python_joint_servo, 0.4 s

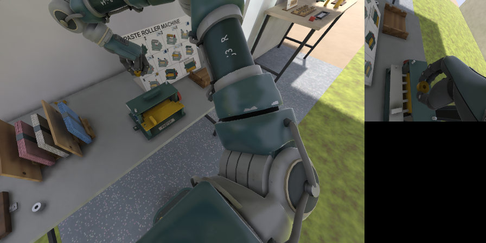R joints 124 20 -132 76 -64 108 -22, 554 -189 234, 0 0 -100, -50 -86 0, 18, tips 15 28 124, 24 61 125, 6 62 125, -10 43 56, -22 42 51. Torso joints 638. Base. Head -39 57. Camera 106 -46 548, 42 -35 -84, -63 -77 0
arm.servo_j([2.157, 0.352, -2.311, 1.324, -1.123, 1.887, -0.389])
arm.gripper.move(0.018)
arm.move_thumb(0.015, 0.028, 0.124)
arm.move_index(0.024, 0.061, 0.125)
arm.move_middle(0.006, 0.062, 0.125)
arm.move_ring(-0.010, 0.043, 0.056)
arm.move_little(-0.022, 0.042, 0.051)
torso.move(0.638)
base.move(0.000, 0.000, 0.000)
head.move(-0.685, 0.989)

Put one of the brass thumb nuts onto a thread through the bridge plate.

arm.servo_j([2.278, 0.508, -2.332, 1.627, -1.391, 1.710, -0.744])
arm.gripper.move(0.004)
arm.move_thumb(0.018, 0.053, 0.115)
arm.move_index(0.021, 0.048, 0.121)
arm.move_middle(0.006, 0.050, 0.120)
arm.move_ring(-0.011, 0.042, 0.056)
arm.move_little(-0.021, 0.041, 0.051)
